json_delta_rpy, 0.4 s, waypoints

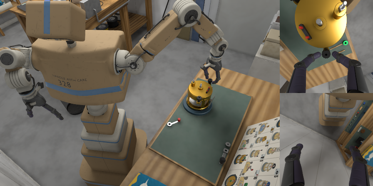R 265 -101 286, 0 0 -100, 0 100 0, 126, tips 0 -74 146, 0 74 147. L -147 655 170, 0 0 -100, -77 -64 0, 30, tips 0 24 146, 0 -23 147. Base. Camera 727 460 999, -66 -16 -74, -15 98 -8

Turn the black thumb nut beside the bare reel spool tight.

{"right": {"position": {"x": 0.2, "y": 0.0, "z": -0.1}, "rotation": {"roll": 0.1, "pitch": -0.1, "yaw": 0.0}}, "left": {"position": {"x": -0.4, "y": 0.5, "z": 0.2}, "rotation": {"roll": 0.0, "pitch": 0.1, "yaw": 49.6}, "grip": 0.16, "thumb": {"thumb_x": 0.0, "thumb_y": -5.0, "thumb_z": 0.0}, "index": {"index_x": 0.0, "index_y": 5.0, "index_z": 0.0}}}
